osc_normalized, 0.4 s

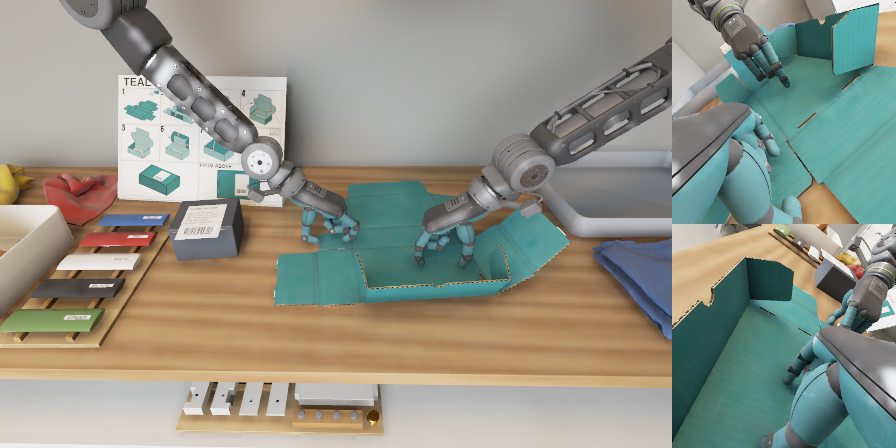R -30 -88 17, -1 1 -100, 19 98 1, 41, tips 14 6 124, 15 80 125, 6 44 75, -10 40 66. L 67 106 1, -4 -14 -99, 21 97 -14, 31, tips 17 -14 107, 16 -77 108, 6 -44 75, -10 -40 66. Base. Camera -566 145 471, 83 -6 -55, -8 -100 -1

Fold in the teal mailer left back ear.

[-0.002, -0.002, -0.005, 0.000, 0.000, 0.000, 0.12, 0.001, 0.026, -0.002, 0.000, 0.015, -0.003, 0.000, 0.000, 0.000, 0.000, 0.000, 0.000, -0.003, -0.014, 0.086, 0.000, 0.000, 0.000, 0.39, -0.001, -0.008, -0.002, 0.000, 0.000, 0.000, 0.000, 0.000, 0.000, 0.000, 0.000, 0.000, 0.000, 0.000, 0.000]
